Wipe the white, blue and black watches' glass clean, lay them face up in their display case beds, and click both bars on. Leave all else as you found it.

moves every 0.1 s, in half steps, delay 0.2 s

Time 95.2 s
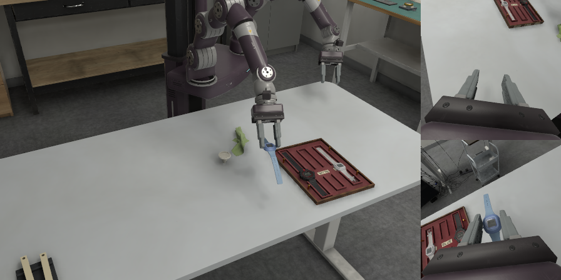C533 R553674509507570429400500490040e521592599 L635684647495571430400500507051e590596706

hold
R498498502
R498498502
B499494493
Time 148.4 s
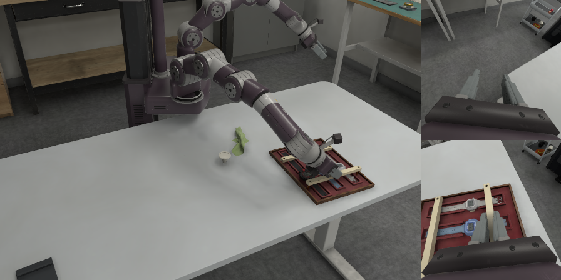C533 R610701511567569529540500408015e530639545 L645683722571568485479499402050e545610716

R498500502500500498500
R498502504502500498500
R498506504
R498508502
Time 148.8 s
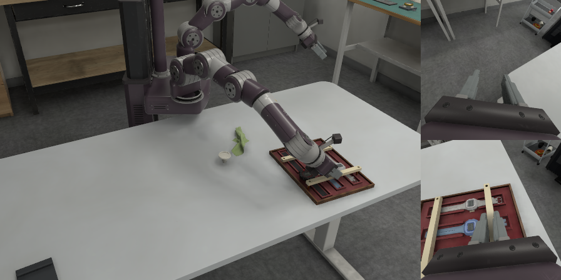C533 R610702512567568529540500408015e530639545 L645683722571568485479499402050e545610716

R498508502
R498508502
R498506502
R498506502
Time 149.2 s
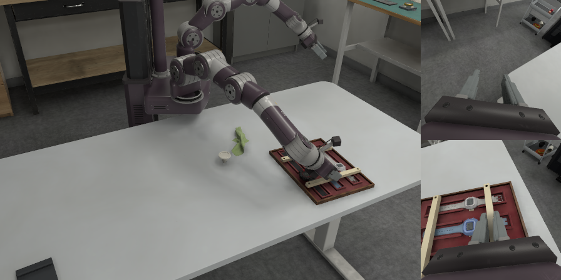C533 R610704512567568530540501408015e530641545 L645683722571568485479499402050e545610716

hold
R498502502
hold
hold
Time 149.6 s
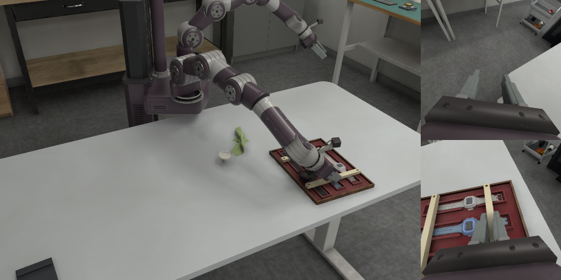C533 R610705512567568529540501408015e530641545 L645683722571568485479499402050e545610716

R498508502
R498516502
R498522502
R498528502
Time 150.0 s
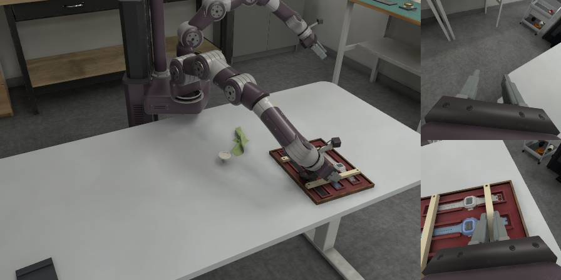C533 R610705512567568529540501408015e530642545 L645683722571568484479499402050e546610716

R498532502 L500500498
R498538502
R498540502
R498538502
